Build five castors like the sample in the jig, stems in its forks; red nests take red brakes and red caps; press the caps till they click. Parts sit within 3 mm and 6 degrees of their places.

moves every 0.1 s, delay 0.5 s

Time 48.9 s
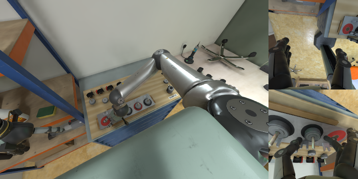C554 R468659311473594521432497426065t500457645i523596634m500540647r477593637e535566346 L400611265501600500590500543126t500576645i523426647m500426647r477426647e364525204

R453494525500490500500i500501500r500504496
R453498525500491500500
R453501525499492501500r500502498
R459506522499493501500e471500487
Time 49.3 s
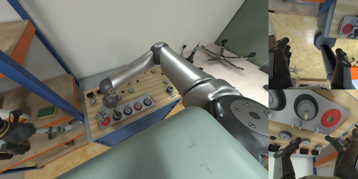C554 R452651319471594517441497419067t500457645i523601630m500541646r477597634e530560346 L400613265501600500590500543126t500576645i523426647m500426647r477426647e364526204

R465510519500495501500
R476509514501497501500r500503498
R487508507
R496504502r500504497
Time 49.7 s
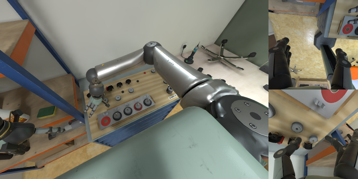C554 R430650331470595512453496412067t500457645i523603629m500541646r477598633e518559341 L400612265501600500590500543126t500576645i523426647m500426647r477426647e364526204

R501501500r500505496
R502499500500500500500
hold
hold
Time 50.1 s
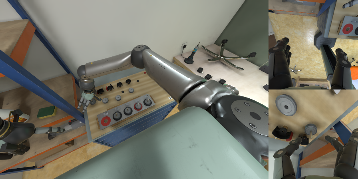C554 R417653338469595509460496409067t500457645i523603629m500541646r477597634e509560336 L400612265501600500590500543126t500576645i523426647m500426647r477426647e364525204

hold
hold
R503499500
hold
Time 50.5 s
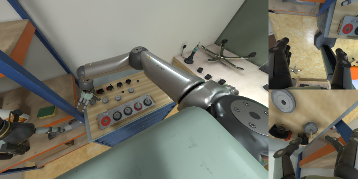C554 R416654339469594509460495409067t500457645i523603629m500541646r477602630e508561336 L400612265501600500590500543126t500576645i523426647m500426647r477426647e364526204

hold
hold
R501510500t500504500m500496500
R500520502500499500500t500505500m500495500
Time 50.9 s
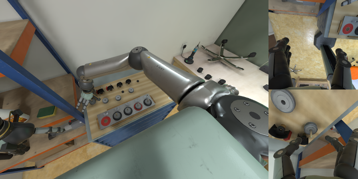C554 R416654339469594509460495409067t500457645i523603629m500541646r477603629e509561336 L400612265501600500590500543126t500576645i523426647m500426647r477426647e364526204

R500523502t500505500m500495500
R501520502t500505500m500495500
R501515500t500505500m500495500
R502510499t500505500m500495500
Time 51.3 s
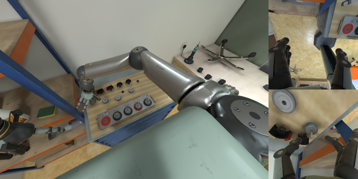C554 R416656339469594509460495409066t500457645i523603629m500541646r477603629e508562336 L400612265501600500590500543126t500576645i523426647m500426647r477426647e364526204

Rt500505500m500495500
R501500500t500505500m500495500
Rt500505500m500495500
Rt500501500m500497500
